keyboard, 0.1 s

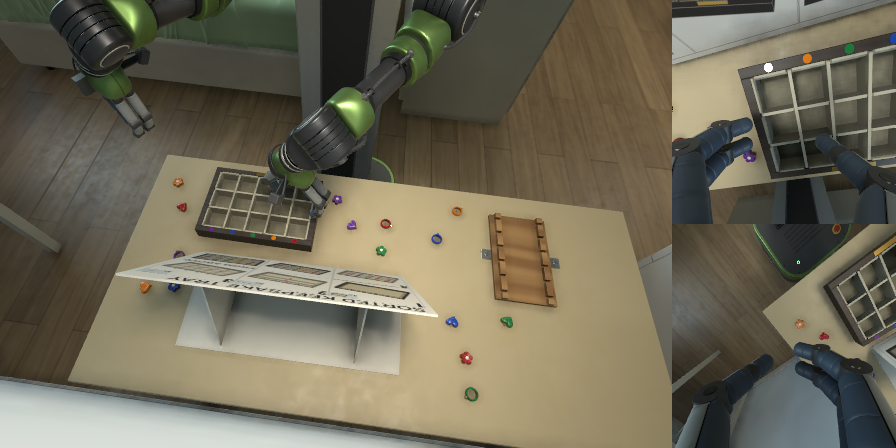R -377 557 522, 0 100 0, 77 0 -63, 22, tips 0 -20 146, 12 19 146, -12 19 146. L -57 664 412, 4 100 -2, -90 5 42, 66, tips 0 43 142, 12 -41 143, -12 -41 143. Base. Camera 730, 3 88 48, 100 -3 0

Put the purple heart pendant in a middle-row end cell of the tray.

L> d21 f1 s3 e3 j1 x21 thumb 0 -4 -2 index 0 4 -3 middle 0 4 -2
